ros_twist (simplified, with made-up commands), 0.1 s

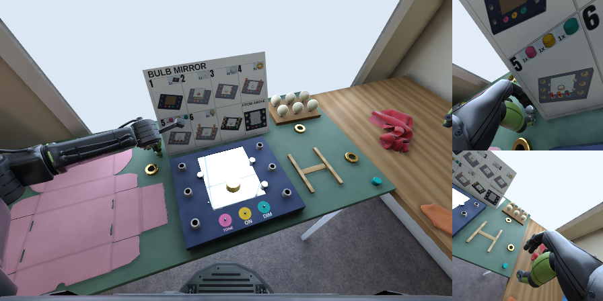R 360 -482 304, -1 1 -100, 98 20 0, 45, tips 15 17 124, 24 77 125, 7 77 125, -10 40 66, -22 39 60. L 540 253 15, 0 0 -100, -85 -53 0, 19, tips 14 -28 125, 24 -62 125, 6 -63 126, -10 -41 66, -21 -39 60. Base. Head 0 52. Camera 96 -2 578, 62 0 -78, 0 -100 0

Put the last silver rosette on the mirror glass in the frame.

right_twist: {linear: {x: 0.000, y: 0.000, z: 0.000}, angular: {x: 0.00, y: 0.00, z: 0.00}}
right_gripper: {position: 0.045}
right_thumb: {thumb_x: 0.000, thumb_y: 0.000, thumb_z: 0.000}
right_index: {index_x: 0.000, index_y: 0.000, index_z: 0.000}
right_middle: {middle_x: 0.000, middle_y: 0.000, middle_z: 0.000}
right_ring: {ring_x: 0.000, ring_y: 0.000, ring_z: 0.000}
right_little: {little_x: 0.000, little_y: 0.000, little_z: 0.000}
left_twist: {linear: {x: 0.000, y: 0.000, z: 0.000}, angular: {x: 0.00, y: 0.00, z: 0.00}}
left_gripper: {position: 0.003}
left_thumb: {thumb_x: 0.000, thumb_y: 0.014, thumb_z: -0.008}
left_index: {index_x: -0.001, index_y: -0.027, index_z: -0.011}
left_middle: {middle_x: 0.000, middle_y: -0.029, middle_z: -0.005}
left_ring: {ring_x: 0.000, ring_y: 0.000, ring_z: 0.000}
left_little: {little_x: 0.000, little_y: 0.000, little_z: 0.000}
cmd_vel: {linear: {x: 0.000, y: 0.000}, angular: {z: 0.00}}
head: {pan: 0.00, tilt: 0.00}
